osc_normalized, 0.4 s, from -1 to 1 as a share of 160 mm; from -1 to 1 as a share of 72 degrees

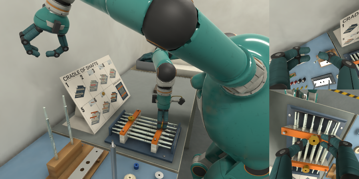R 281 170 91, 1 0 -100, -28 96 -1, 36, tips 0 -27 145, 12 26 146, -12 26 147. L 615 410 411, 51 10 -86, -43 -83 -35, 19, tips 0 18 129, 12 -17 131, -12 -17 130. Base. Camera 153 796 554, 34 -83 -43, -93 -38 1

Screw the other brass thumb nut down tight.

[0.000, 0.000, 0.000, -0.007, 0.001, 0.710, 0.43, 0.000, 0.000, 0.000, 0.000, 0.000, 0.000, 0.000, 0.000, 0.000, 0.000, 0.000, 0.000, 0.000, 0.000, 0.000, 0.70, 0.000, 0.000, 0.000, 0.000, 0.000, 0.000, 0.000, 0.000, 0.000, 0.000, 0.000, 0.000]
